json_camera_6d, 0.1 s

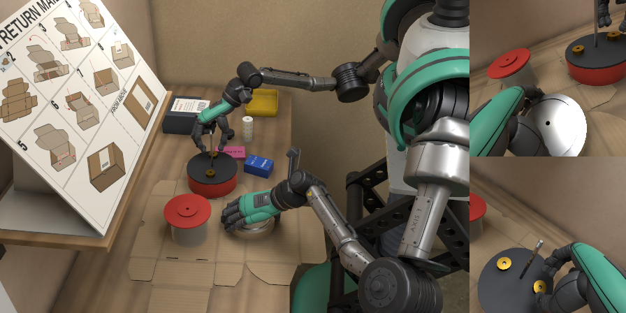R -63 -27 1228, 1 90 43, -100 3 -5, 31, tips 15 24 124, 24 70 126, 7 70 125, -10 40 66, -22 39 59. L 41 154 1119, -5 56 83, 100 2 5, 96, tips 14 17 119, 21 -113 120, 4 -111 123, -12 -107 121, -28 -104 102. Base. Camera 839, 0 -78 -62
{"right": {"position": [-0.063, -0.027, 1.228], "rotation": [0.060, 0.433, -0.899, -0.998, 0.033, -0.051], "gripper": 0.031, "thumb": [0.015, 0.024, 0.124], "index": [0.024, 0.070, 0.126], "middle": [0.007, 0.070, 0.125], "ring": [-0.010, 0.040, 0.066], "little": [-0.022, 0.039, 0.059]}, "left": {"position": [0.041, 0.154, 1.119], "rotation": [-0.007, -0.831, 0.557, 0.999, 0.022, 0.046], "gripper": 0.096, "thumb": [0.014, 0.017, 0.119], "index": [0.021, -0.113, 0.120], "middle": [0.004, -0.111, 0.123], "ring": [-0.012, -0.107, 0.121], "little": [-0.028, -0.104, 0.102]}, "base": [0.000, 0.000, 0.000]}

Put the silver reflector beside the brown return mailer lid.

{"right": {"position": [-0.063, -0.027, 1.228], "rotation": [0.060, 0.433, -0.899, -0.998, 0.032, -0.051], "gripper": 0.031, "thumb": [0.015, 0.024, 0.124], "index": [0.024, 0.070, 0.125], "middle": [0.007, 0.070, 0.125], "ring": [-0.010, 0.041, 0.066], "little": [-0.021, 0.039, 0.059]}, "left": {"position": [0.041, 0.159, 1.124], "rotation": [-0.009, -0.830, 0.558, 0.999, 0.021, 0.048], "gripper": 0.096, "thumb": [0.012, 0.011, 0.121], "index": [0.021, -0.105, 0.123], "middle": [0.004, -0.104, 0.124], "ring": [-0.012, -0.106, 0.121], "little": [-0.028, -0.105, 0.103]}, "base": [0.000, 0.000, 0.000]}
